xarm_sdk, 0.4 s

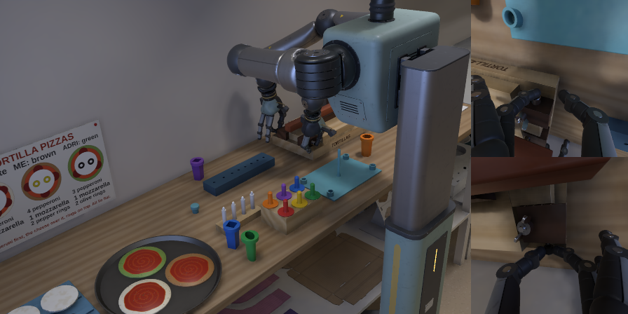R 625 -169 69, -3 -21 -98, 0 98 -21, 9, tips 0 -15 144, 23 84 143, 0 12 146, -23 84 142. L 418 -147 62, 21 -26 -94, 1 97 -26, 28, tips 0 23 145, 23 -101 131, 0 -22 146, -23 -102 129. Base. Camera -702 1170 949, 68 -56 -47, -67 -74 -8
right.set_servo_cartesian([625.3, -168.7, 69.4, -167.8, -1.4, 179.5])
right.set_gripper_position(60)
right.move_thumb(0.0, -14.7, 144.5)
right.move_index(23.0, 83.8, 142.6)
right.move_middle(0.0, 11.8, 146.4)
right.move_ring(-23.0, 83.5, 142.4)
left.set_servo_cartesian([417.7, -147.5, 61.9, -164.6, 12.1, -177.4])
left.set_gripper_position(187)
left.move_thumb(0.0, 23.5, 144.9)
left.move_index(23.0, -100.7, 130.9)
left.move_middle(0.0, -22.0, 146.4)
left.move_ring(-23.0, -102.3, 129.4)
base.move(0.0, 0.0, 0.0)

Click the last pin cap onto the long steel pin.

right.set_servo_cartesian([622.3, -169.4, 70.6, -167.8, -1.3, 179.5])
right.set_gripper_position(0)
right.move_thumb(0.0, -10.1, 142.7)
right.move_index(23.0, 83.5, 142.6)
right.move_middle(0.0, 4.8, 143.4)
right.move_ring(-23.0, 82.6, 142.6)
left.set_servo_cartesian([417.6, -147.5, 62.0, -164.6, 12.1, -177.4])
left.move_thumb(0.0, 23.9, 145.0)
left.move_index(23.0, -103.0, 128.7)
left.move_middle(0.0, -21.9, 146.5)
left.move_ring(-23.0, -102.6, 129.1)
